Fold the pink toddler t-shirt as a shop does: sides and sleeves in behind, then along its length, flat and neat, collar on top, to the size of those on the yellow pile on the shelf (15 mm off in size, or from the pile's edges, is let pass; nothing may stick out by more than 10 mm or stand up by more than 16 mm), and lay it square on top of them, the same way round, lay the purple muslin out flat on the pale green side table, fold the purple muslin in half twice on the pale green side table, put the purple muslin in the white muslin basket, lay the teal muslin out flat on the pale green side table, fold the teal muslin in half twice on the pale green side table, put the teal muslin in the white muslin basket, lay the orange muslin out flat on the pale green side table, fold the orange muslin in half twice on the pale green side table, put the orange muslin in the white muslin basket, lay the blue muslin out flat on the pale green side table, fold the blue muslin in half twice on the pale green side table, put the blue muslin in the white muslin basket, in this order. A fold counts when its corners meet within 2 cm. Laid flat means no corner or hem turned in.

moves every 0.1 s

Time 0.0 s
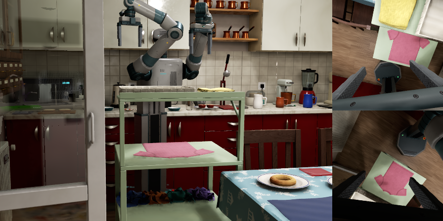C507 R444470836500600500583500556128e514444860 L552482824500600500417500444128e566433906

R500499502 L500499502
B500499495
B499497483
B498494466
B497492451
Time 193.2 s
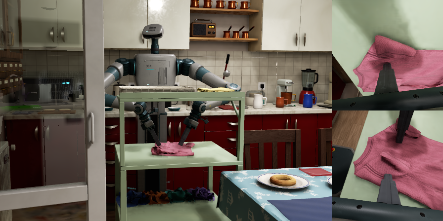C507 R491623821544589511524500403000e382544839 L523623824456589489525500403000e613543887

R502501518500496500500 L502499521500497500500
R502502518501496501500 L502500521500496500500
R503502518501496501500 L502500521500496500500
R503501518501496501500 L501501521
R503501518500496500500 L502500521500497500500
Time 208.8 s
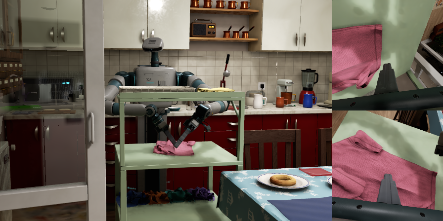C507 R517621808559581497519483403000e395561832 L515612765440570461519466408000e594559868

R482477498 L519486551507501502500
R481479497 L518487550507501502500
R474482495504499499500 L512491550503501501500
R466485492507499497500 L504494552498500500500
R458487490510500496500 L498497553494500499500e533499532
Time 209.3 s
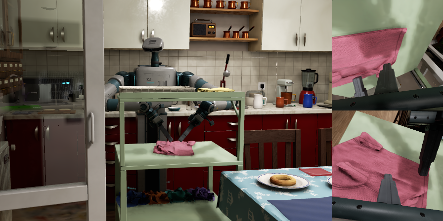C507 R508613806560580500520485403000e387557833 L521608785439571465520471406000e610557879

R455488489511500495500 L494498554492500498500
R455488489512499495500 L493499554491501498500
R458490489511499495500 L491499552492501499500
R472497493508499496500 L479503543494501499500
R489505496 L464505532
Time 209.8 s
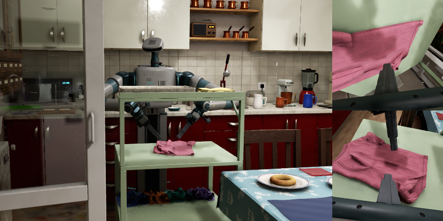C507 R491609801565575512520498402000e375557838 L518608805441568457519460410000e620558892

R502511499 L451508524
R508514499 L447509520e474522481
R509514500 L446510519e469527481
R509514501 L449510518e466536486
R507515501 L462515514e469543497
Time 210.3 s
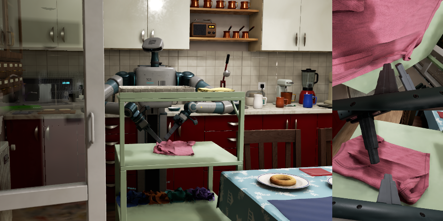C507 R493614801566574514521500402000e377560838 L498612814441568457518459411000e611568886

R504517501 L478520509e477542506
R501518501 L491525504e485534511
R500517501 L496525502e489529512
R500512501 L498518502e492520509
L499510502
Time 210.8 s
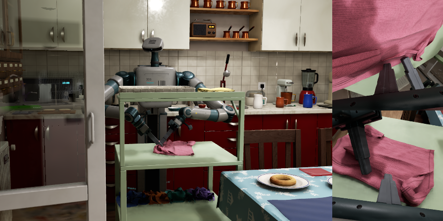C507 R494621800566574514521500402000e379563839 L492621816441568457518459410000e604582889

L500503501
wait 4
R501499501
hold
hold
hold
R501499496499500500500
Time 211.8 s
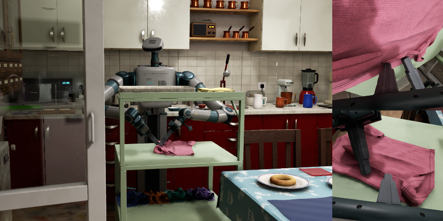C507 R494622801566574514521500402000e379564839 L492622816441568457519459411000e603583890

R501498491498500500500
R501498486496500499500
R500498484496500499500
R500498484496501499500
R500498484496501499500
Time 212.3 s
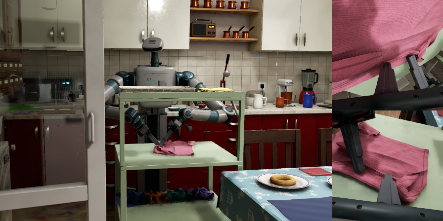C507 R494621795566574510520495402000e381564838 L492622816441568457519459411000e603583890

R501498484495501500500
R500498484495500500500
R501498484495500500500
R500498484496500499500
R501498484496500499500
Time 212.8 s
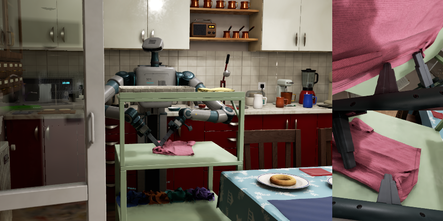C507 R494621788567574506520489403000e382563837 L492622816441568457519459411000e603583890

R501498485496500499500
R501499485495500499500
R500499485495500499500
R500499485495500499500
R500499484496501499500
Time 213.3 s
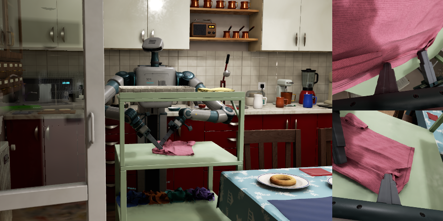C507 R494621782568573501520483404000e384564837 L492622816441568457519459411000e603583890

R501499484496500499500
R501499484496500499500
R501498485495500499500
R501498485495501499500
R500498485495500499500
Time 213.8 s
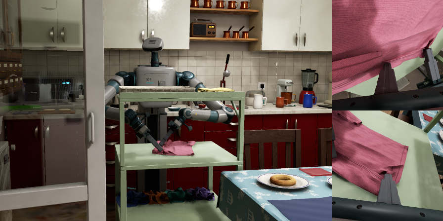C507 R495621775569572497520477405000e386564836 L492622816441568457519459411000e603583890

R500499484496500499500
R500499484496500499500
R501499484496500499500
R501499485495501500500
R501499485495501500500
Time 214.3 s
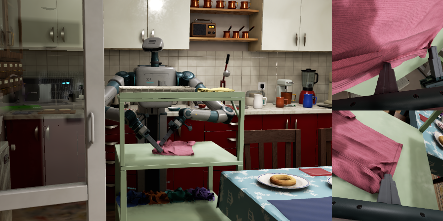C507 R495621768570571493520472406000e389565835 L492622816441568457519459411000e603583890

R501499485495500499500
R500499484496500499500
R500499484496500499500
R500498484496500499500
R500498485495500499500
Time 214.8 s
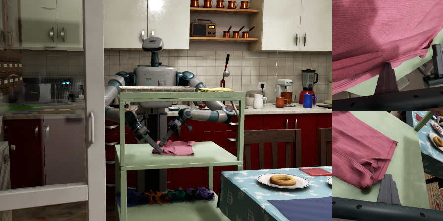C507 R495621761571570489519466408000e392565834 L492622816441568457519459411000e603583890

R501497486
R500491490497501500500
R501482494
R500475498e497484495
R500474501499500500500e497485495
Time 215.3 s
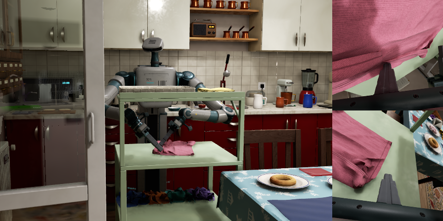C507 R495616758571569486519463409000e393563833 L492622816441568457519459411000e603583890

R500480501
hold
R500495501
hold
hold
hold
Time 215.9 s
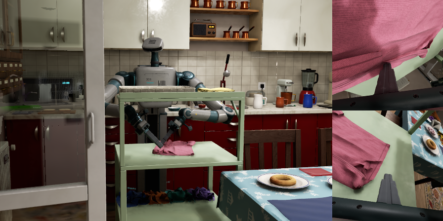C507 R495612758571569486519463409000e392560832 L492622816441568457519459411000e603583890

R499497514499502505500 L505492500506499498500
R498495527498504510500 L509483499511498496500
R497493538497506514500 L513475498515497494500
R497493541497507516500 L516473498516497494500
R503497539497507516500 L527480489512498495500
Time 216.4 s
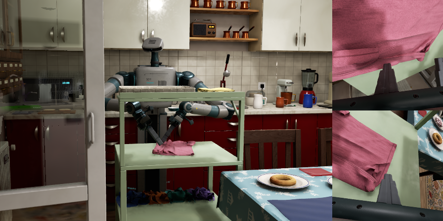C507 R494610769559578480518463409000e386554832 L496615815446577466520472406000e603576884

R511502535498506516500 L540488478
R517506532499506516500 L550495469
R520507531499506516500 L555498466
R520507531499506516500 L555499466e515485506
R518507529499505515500 L553499466
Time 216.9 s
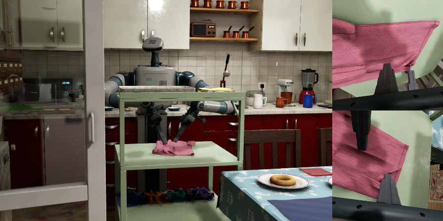C507 R501613782538589474519465408000e394548828 L516613803447579470519476405000e609568884

R513509521500504511500 L539504470
R507513512 L525512476
R502516505 L512518481
R499518503500500501500 L507520483
R499517501 L506520484
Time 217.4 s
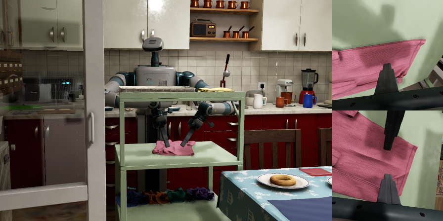C507 R504619786530591473519466408000e401549827 L525619793447579470519476405000e609568884

R499516501 L506519485
R500511501 L504513490
hold
hold
L500502500
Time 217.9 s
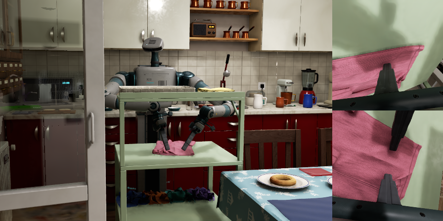C507 R504622786530591473519466408000e402551827 L526623790447579469519476405000e607569883

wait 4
R499499500
hold
hold
R494499497
R489499494
R484500492
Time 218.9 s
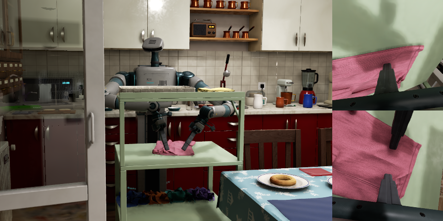C507 R502622785530591473519466408000e401551827 L526623789447579469519476405000e606570883

R483500491
R483500491
R483499491
R482499491
R483499491
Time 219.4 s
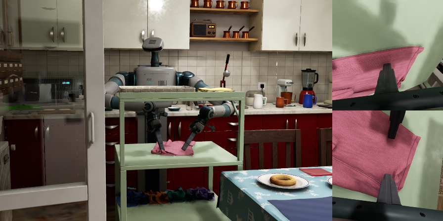C507 R496623781531591473519466408000e396551828 L526623789447579469519476405000e606570883

R482500490
R482500490
R482500490
R483500491
R483500491
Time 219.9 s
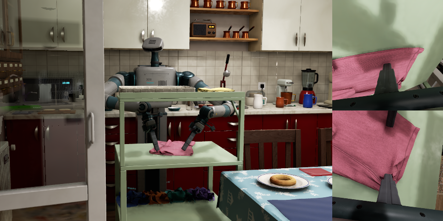C507 R488623777530591473519466408000e391550830 L526623789447579469520476405000e606570883

R483499491
R482499491
R481499490
R481499490
R481499491
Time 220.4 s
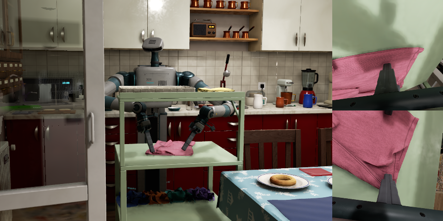C507 R481623773530591473519466408000e386550831 L526623789447579469519476405000e606570883

R481499491
R481499491
R481499491
R481499491
R481500491
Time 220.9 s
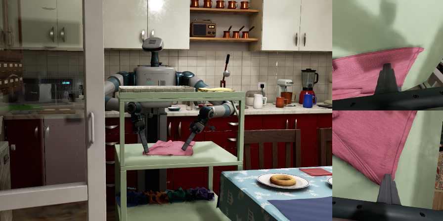C507 R474623769531591473519466408000e382549833 L526623789447579469519476405000e606570883

R481500491e493497502
R481500491
R482497493500500499500
R489489503502499496500
R498480515504498493500
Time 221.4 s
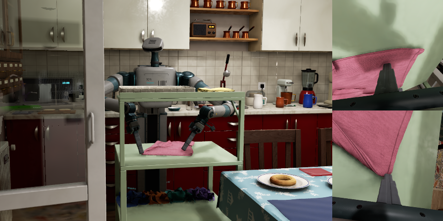C507 R466622766532591473519466408000e377548834 L526623789447579469519476405000e607570883

R506472525505496490500
R509469529506496489500
R510468530507496488500
R510470529507496489500
R507478522505497492500
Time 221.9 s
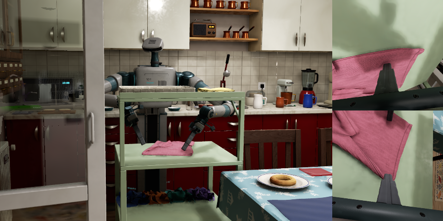C507 R469611776546587482519471406000e369546838 L526623789447579469519476405000e607570883

hold
R502495505501499498500
hold
hold
hold
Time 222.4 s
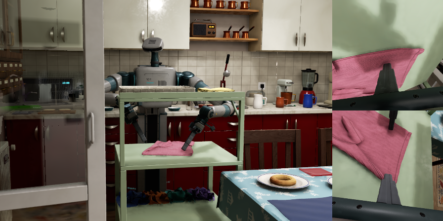C507 R470608779550586485519472406000e368546839 L526623789447579469520476405000e606570883

R501492511502500500500 L504490508501499497500
R502485521504500501500 L507478515501498495500
R502478530505500501500 L510466521502498493500
R502476533506499501500 L511460525502498493500
R503477532506499501500 L514461530504499494500e518473505
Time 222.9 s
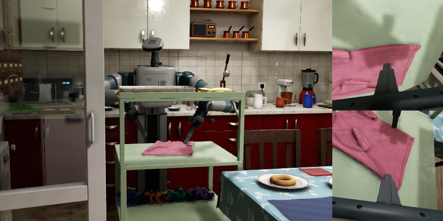C507 R471602788549587490520478405000e366543839 L529613795454583469520476405000e611564884

R505478529506499501500 L517463535505499496500e522472510
R506479527506500502500 L520464538507500498500e522476513
R507480527506500502500 L521465541507500499500e523476516
R507479527506500501500 L521464541508500499500e521478516
R507479526506500501500 L521464542508500499500
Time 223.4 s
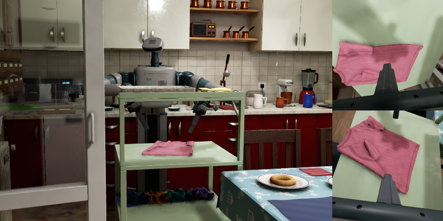C507 R474593798547588497520486403000e366539839 L537599810457587476520484404000e620554890

R506480526506500501500 L521464541508500500500
R506481524505499501500e504487496 L520466539508500500500
R505486519e503490497 L514475529
Re503496498 L508485517
R501497505501500500500
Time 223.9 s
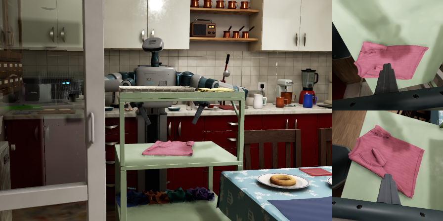C507 R476588806546589501521491403000e366534838 L543588822457589483521491403000e627547896

hold
hold
hold
R499501497497497502528 L495501502498507498540
R498504493494493504500 L491503502497513496540
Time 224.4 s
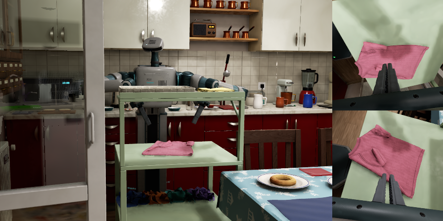C507 R475588805546589501522490403024e366535838 L543588822457589484517490402018e627547896

R497506490491490505500 L488506502495519494540
R496508488490489506500 L487506502495520494512
R496508488490489506500 L486506503494521494500
R496507488490489506500 L486506504494521494500
R497507489490489506500 L487506504494521493500
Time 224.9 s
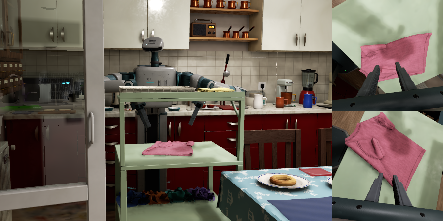C507 R474591800539592496537480409028e369534836 L538591823461591488488483402046e623547890

R497507488489489506500 L486506503494521493500
R497508488489489505500 L487506502494521494500
R496507488489489505500 L486506502494521494500
R496507488490489505500 L487506502494521494500
R497507489490489506500 L486505503494521494500
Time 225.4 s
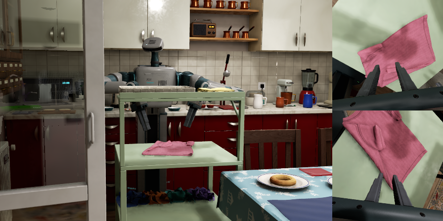C507 R473595795533594488553471420028e371534835 L532594824466594491459477412046e618548885

R497507488490489506500 L487506503494521494500
R497508488489489506500 L487506503494521494500
R497507488490489506500 L487506503494521494500
R497507489490489506500 L486506503494521494500e488495486
R497507489490490506500 L486506503494521493500e488495486
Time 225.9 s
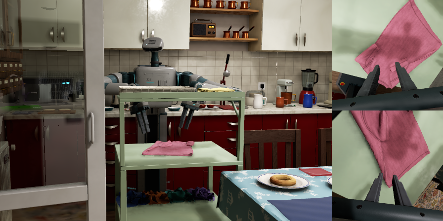C507 R472598790528594480567466434028e373534834 L527597824472596493433475430046e613547879

R496508489489490506500 L487506503494521493500e487497486
R497507488489489505500e504498498 L487505502494521494500
R497507488490489505500e502500499 L487505503494521494500
R497507488490489505500e502500499 L487506502494520494500
R497508489490489506500 L487506503494520494500
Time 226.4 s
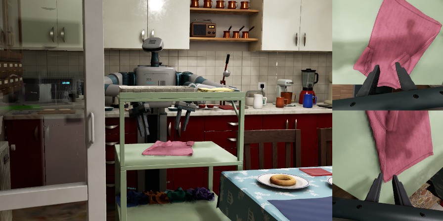C507 R470602785524592470578463450028e374534834 L522599825479597492414477455046e608546874

R498508489491490507500 L486507502496521494500
R500507489493490509500 L486508500497521495500
R502507488494491509500 L486509499499521495500
R503507488494491510500 L487510499500521495500
R502508488494491510500 L487509499500521495500
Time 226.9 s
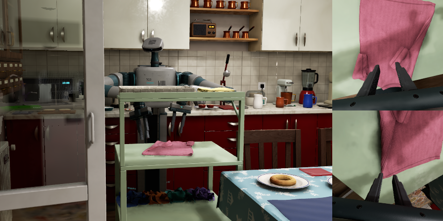C507 R470605779518592464588469465028e378534832 L516603825484599495403483483046e602546869

R502507489494491510500 L486509499500522495500
R502507489495491510500 L486509499499522495500
R502507489495491510500 L486509499499522495500
R502507489495491510500 L486509498499521495500
R502508489494491510500 L486510499500521495500
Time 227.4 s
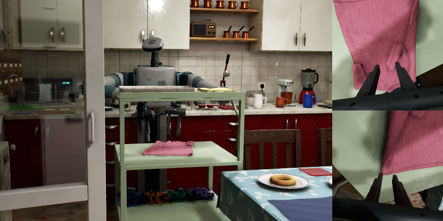C507 R471609775510591460596480478028e384533829 L510607824490599498401490513046e594546864

R502507488494491510500 L486510498500521495500
R502507489494491510500 L486510499500521495500
R502507488495491510500 L486509499499521495500
R503507489495491510500 L487509499499521496500
R502508489495491510500 L487509499499521496500e478497489
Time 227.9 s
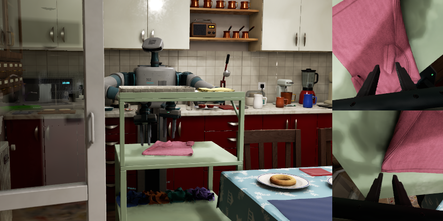C507 R472612769503589454599493492028e391533827 L505612823496600500409497541046e585546859

R502509489495491510500 L488511498500520496500
R502513491496493507500 L490515499500515497500
R502519493 L495522500
R502523495 L498527501
R502524496 L500528502
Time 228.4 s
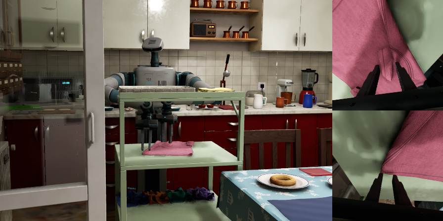C507 R473619766500587451600500500028e395536826 L502620822500600501417499555046e579548857

R501517497 L501520501
L501510501
R500502500 L500503501
hold
hold
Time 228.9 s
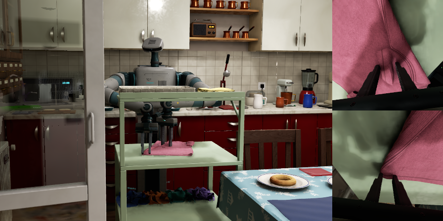C507 R473623765500587450600500500028e396539826 L502624822500600501417499555046e579552857

hold
hold
hold
R501498502
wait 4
R500500501
R500502501
R500504501
R501504501
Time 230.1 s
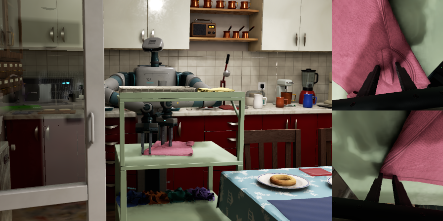C507 R473623765500587450600500500028e396539826 L502624822500600501417499555046e579552857

R501505501
hold
hold
R500504501
hold
hold
R500503501500500500500
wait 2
